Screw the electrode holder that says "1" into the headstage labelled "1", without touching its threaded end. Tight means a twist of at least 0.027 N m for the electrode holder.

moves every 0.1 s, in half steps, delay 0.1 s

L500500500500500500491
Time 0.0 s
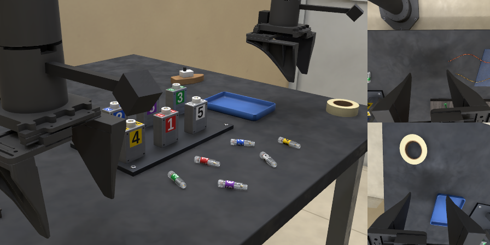C522 R559557461500600500446500416075 L477557335500600500445500416075

L504500511
L514500526502496502489
L524504552503492507500
L536506580503490509491
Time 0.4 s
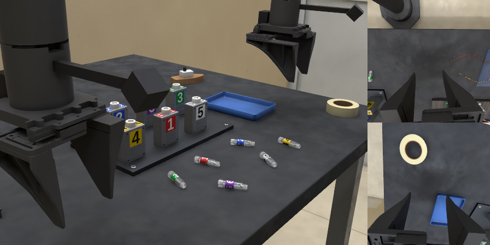C522 R559557461500600500446500416075 L479557339499600500447500415057

L545504602504488511500
L549500613504486511491
L551500617504486511500
L552500619504486511491
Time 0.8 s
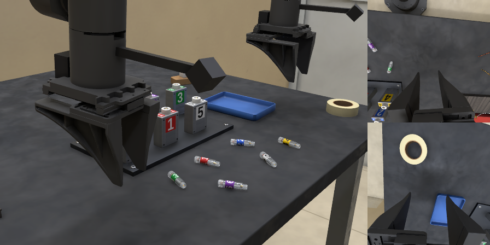C522 R559557461500600500445500416075 L489557362491600503455499411039

L555502618504486511500
L556506612505486509496
L559510606505486509500
L557512602503486509500
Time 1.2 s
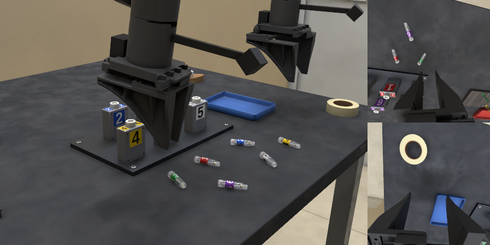C522 R559557461500600500446500416075 L498558382485599506463500407026

L549510587503490509500
L534506566501492506500
L524504538499496504500
hold
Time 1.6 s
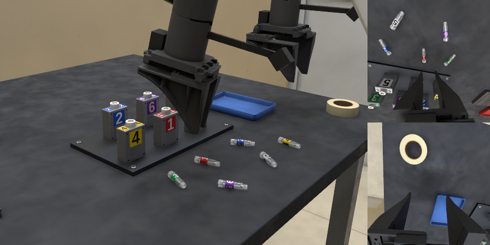C522 R559557461500600500446500416075 L506559397479598507470500405026

L503504505
hold
hold
L500508500500502500500
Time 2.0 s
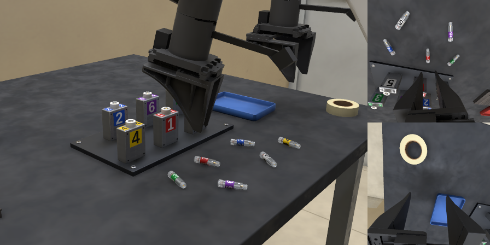C522 R559557461500600500446500416075 L508559399479597507469500405026

L504518501500506500500
L507538497500508498500
L509554493500512498500
L509558493500512498500
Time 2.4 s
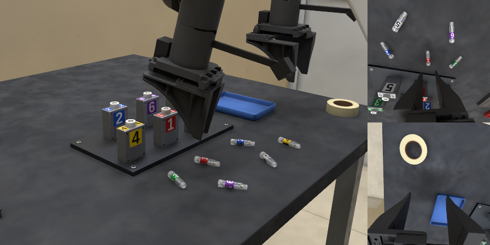C522 R559557461500600500446500416075 L508563399480598509466501406026

L504552499
L502538502500504500500
L504526501
L504518499
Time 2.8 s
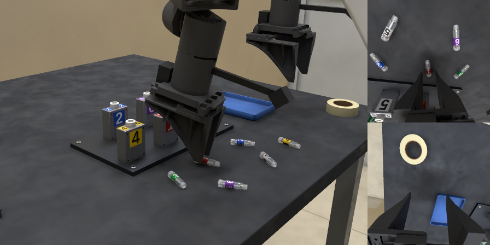C522 R559557461500600500446500416075 L509572399480597510461502408026

hold
hold
hold
L501510496498502498496
L501514494498500498482
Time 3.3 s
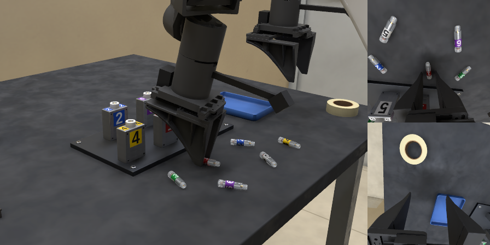C522 R559557461500600500446500416075 L509573399480597510461502408026

hold
hold
hold
hold
hold
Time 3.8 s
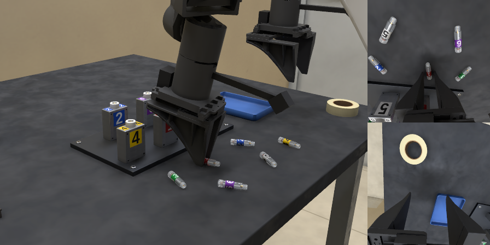C522 R559557461500600500446500416075 L509573399480598510461502408011

L501512494498500498497
hold
hold
hold
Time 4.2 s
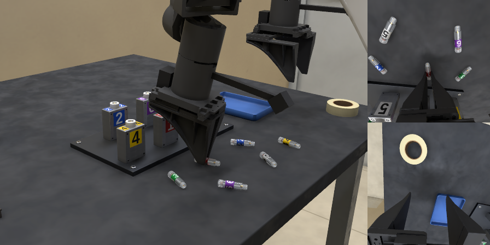C522 R559557461500600500446500416075 L509573399481598510461502408009

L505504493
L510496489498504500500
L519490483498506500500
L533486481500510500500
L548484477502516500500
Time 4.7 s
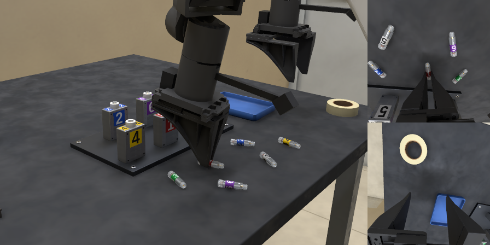C522 R559557461500600500446500416075 L511572396481598509459501409009

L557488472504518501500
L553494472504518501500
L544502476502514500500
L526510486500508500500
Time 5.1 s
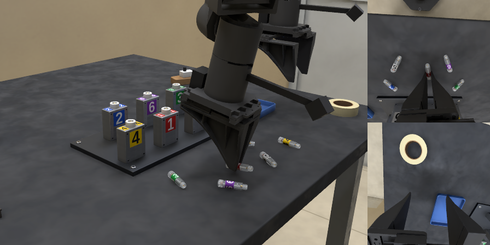C522 R559557461500600500446500416075 L522571391482598513448502414009

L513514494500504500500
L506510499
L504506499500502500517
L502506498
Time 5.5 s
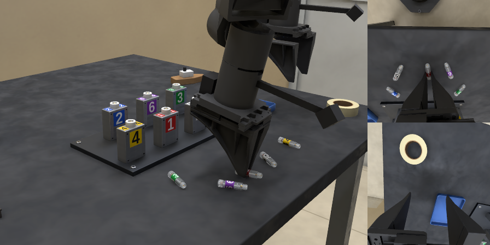C522 R559557461500600500446500416075 L524573389483598513446501416009

hold
hold
hold
hold
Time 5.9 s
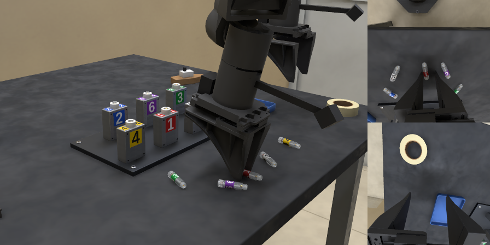C522 R559557461500600500446500416075 L523573388482598511446499416025

hold
L507504505497500491500
L506500503491500480500
L507498505483500469500
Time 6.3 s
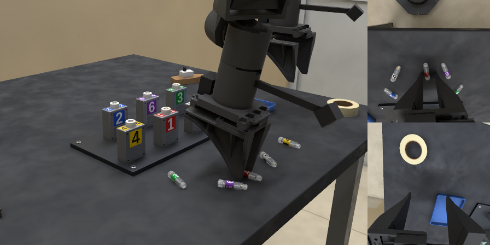C522 R559557461500600500446500416075 L523573388485598509446499416026

L503498505476500460500
L500500502471500453500
L500502500471500453500
L500504498475500464500
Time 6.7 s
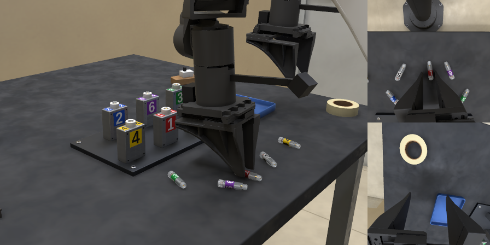C522 R559557461500600500446500416075 L524572389513599492446500416026

L502504498482500475500
hold
L500502498495500493500
hold
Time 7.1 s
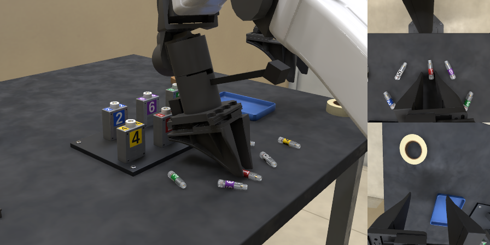C522 R559557461500600500446500416075 L524573389527595483446500416026

L500504500
hold
L498504498498498500497
L497504493496498497500
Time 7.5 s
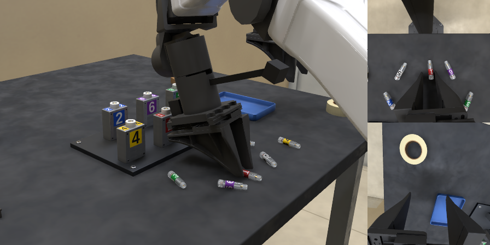C522 R559557461500600500446500416075 L524573389527595482446500416026

L498506490
L498506490496500497500
L497506491496500497500
L497506491496500497477
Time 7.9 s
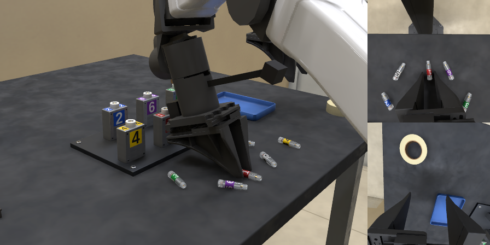C522 R559557461500600500446500416075 L524573388528594481446499416023

hold
hold
hold
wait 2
L498496498505502505500
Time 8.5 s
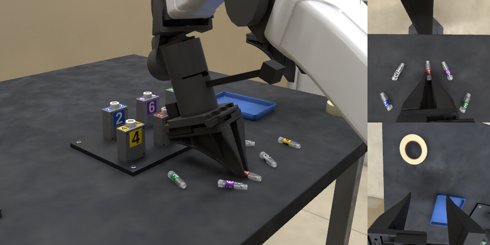C522 R559557461500600500446500416075 L524573388529594481446499416009

L498484502512504512500
L489466506525508524500
L483452516537510534500
L476444527545512539500
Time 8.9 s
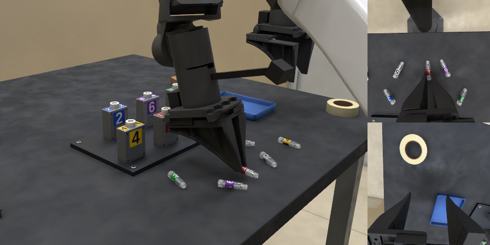C522 R559557461500600500446500416075 L523569388518598490443503418009

L467444533546514542500
L458452536546514544500
L457456532544514543500
L457456532544514541500
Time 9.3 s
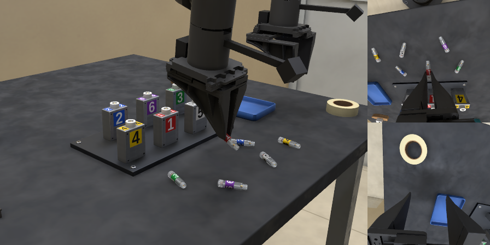C522 R559557461500600500446500416075 L515559395491597522435511425009

L461452532544514541500
L460454536544514541500
L458458538546512544500
L456466538546512544500
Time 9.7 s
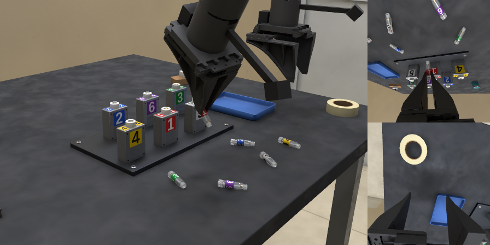C522 R559557461500600500446500416075 L507551402469580551425512435009

L456476536544514541500
L458484536542516541500
L459488532541514537500
L466490523532508529500
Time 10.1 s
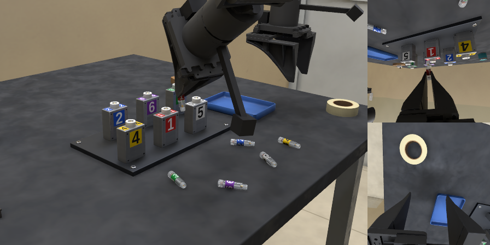C522 R559557461500600500446500416075 L499548409456551574417508445009

L477496515521506519500
L489500508510504512500
L496506501503502505500
hold
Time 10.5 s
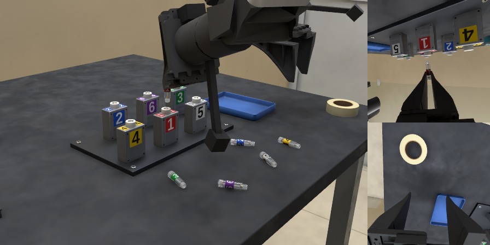C522 R559557461500600500446500416075 L495546412454534582414505449009

hold
L498510500
L498516500
L498516500500498500500
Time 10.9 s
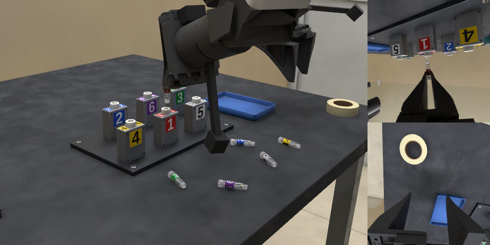C522 R559557461500600500446500416075 L495547412454534582414505449009

L496512499500498500500
L494510499
L500512500
L500514500
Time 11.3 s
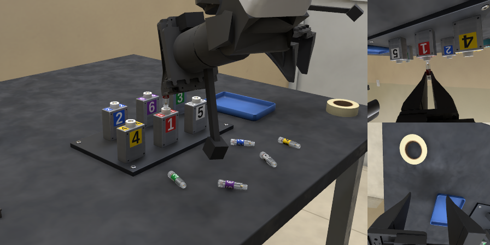C522 R559557461500600500446500416075 L494549412453534582414505449009

L498514498
L500514498
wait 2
L500518498
L500522498
hold
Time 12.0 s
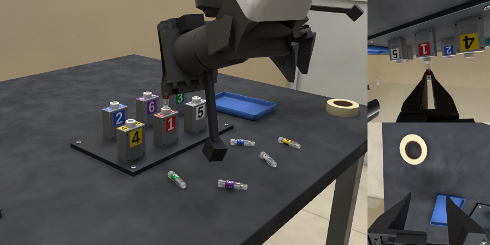C522 R559557461500600500446500416075 L494549413453533582414505449009

hold
L500520498
L502520498
L500518498
L500516498
L502518498496502497500
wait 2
L504514499
L504512499498502500500
L504512499
hold
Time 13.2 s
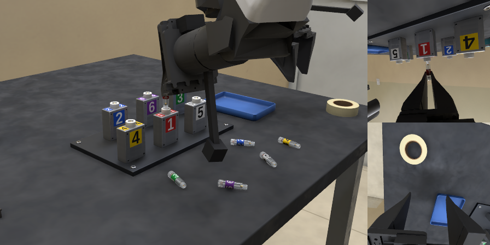C522 R559557461500600500446500416075 L495549413453532582414505449009

L502510498
L502510498
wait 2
L504512499498502500500
L504514499
hold
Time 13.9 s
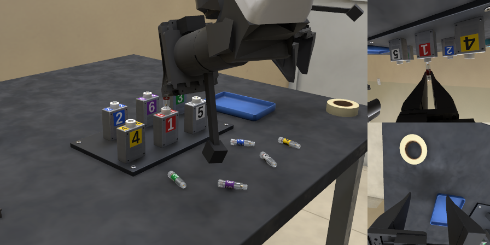C522 R559557461500600500446500416075 L495549413454532583414505450009

hold
L502506498498500500523
L502504500
hold
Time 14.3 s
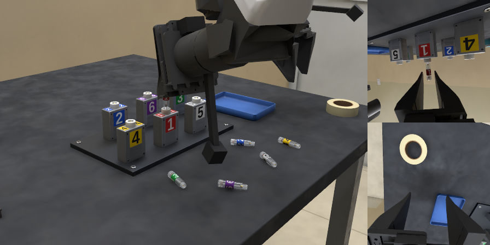C522 R559557461500600500446500416075 L495549413453532582414505450032

L502502502
L503494507498494498500
L501490508495484495500
L499492508487470490500
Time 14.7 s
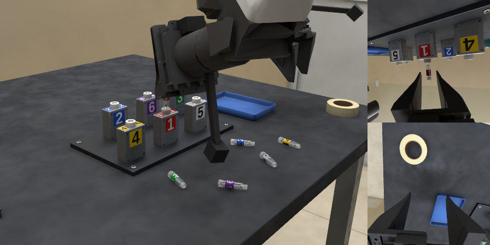C522 R559557461500600500446500416075 L495549413452534581415505447032

L497496504484456485500
L495494503486446486500
L496496501490440488500
L496502499492438489500
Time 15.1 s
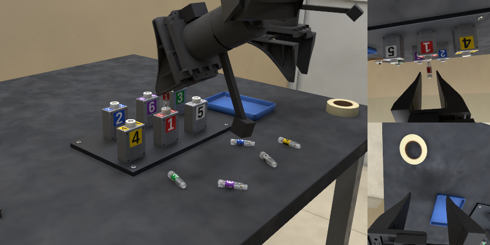C522 R559557461500600500446500416075 L494548414434546559436506424032

L497504495494438489497
L497504495495436491500
L496504497497436491496
L498504500499440494500
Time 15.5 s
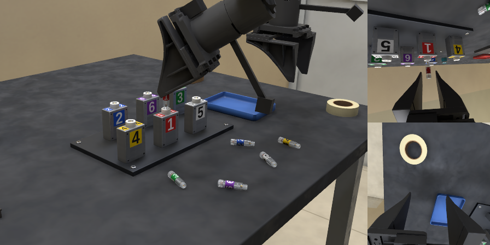C522 R559557461500600500446500416075 L494549413419554525474506403026

L498504498499444496500
L499504496498456498500
L499504494498470500500
L499504492498484500500
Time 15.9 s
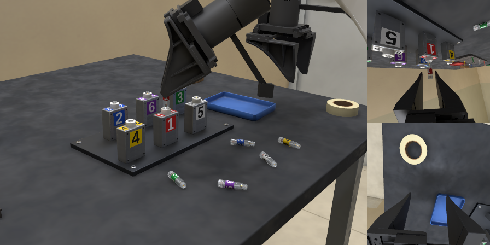C522 R559557461500600500446500416075 L493549413418557497508506401026

hold
hold
hold
L498506500498498500496
L498508500498498500482
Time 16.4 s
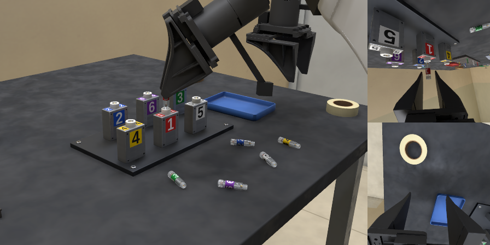C522 R559557461500600500446500416075 L493549412418557493513506401026

hold
L500504500500504500497
L500504502500524500500
L501504504500550500500
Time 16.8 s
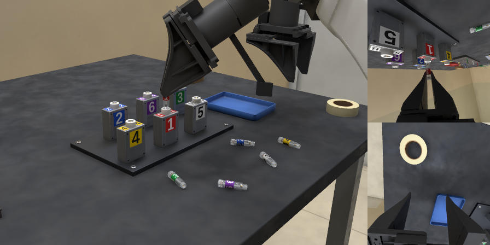C522 R559557461500600500446500416075 L493550412418557492513506401009

L503504507500580498500
L505504509498604500500
L509504509500620502500
L511504510500628502500
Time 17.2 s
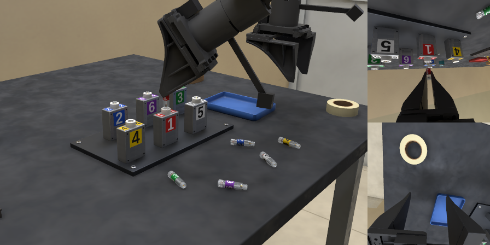C522 R559557461500600500446500416075 L493549413423557530466505406009

L513504508500630502500
L513504506500630502500
L516504502500630502500
L516504500498630502500
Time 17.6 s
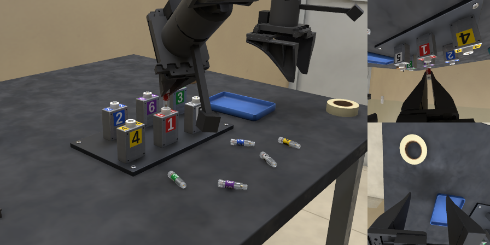C522 R559557461500600500446500416075 L494550414472557578407503464009

L512504498498626502500
L509502495498618502500
L507500495500596500500
L507500495500572500514
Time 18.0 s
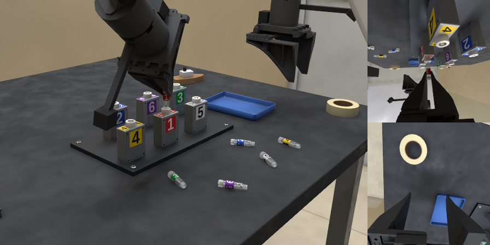C522 R559557461500600500446500416075 L496550414540558571412501548009

L505498495500542500500
L505498497500518500500
hold
hold
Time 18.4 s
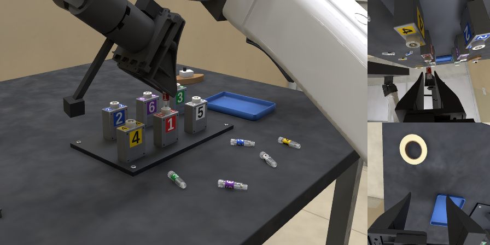C522 R559557461500600500446500416075 L497550413561558554433501574023

hold
L499504504500476498500
L497506506500448498500
L498500498498418498500
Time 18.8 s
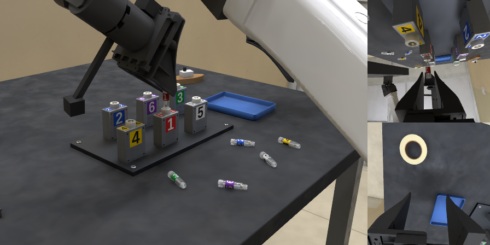C522 R559557461500600500446500416075 L496550414558558557429501571023

L497490504502398498500
L497488504504384499500
L496490501504378499500
L492494499504374499500
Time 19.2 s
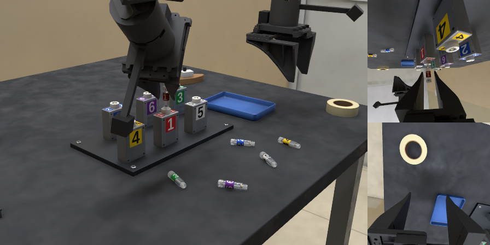C522 R559557461500600500446500416075 L495551414512558581401502513023

L490494496504372499500
L488494496504374499500
L490492496504376499500
L494496499502378498500
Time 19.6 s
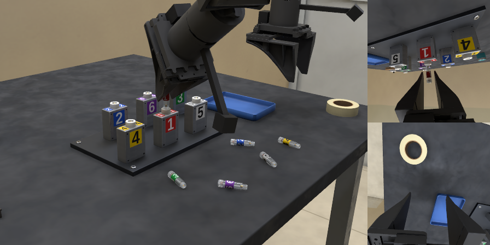C522 R559557461500600500446500416075 L494551413447557562426504433023

L498498498500386500500
L500498498500406502500
L503498494500428502485
L503500492500460502500
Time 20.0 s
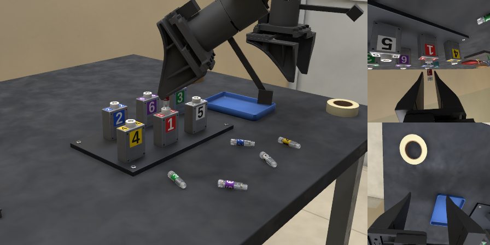C522 R559557461500600500446500416075 L492550414419557508494506400023

hold
L500500500500496500500
L500500502500502500500
L501498504500524500497
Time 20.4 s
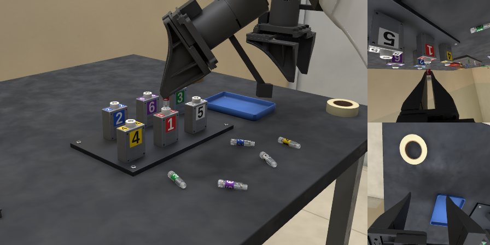C522 R559557461500600500445500416075 L493550412418557494512505401009

L503500507500550500500
L505502507502580500500
L507502509502602500500
L509502509500618500500
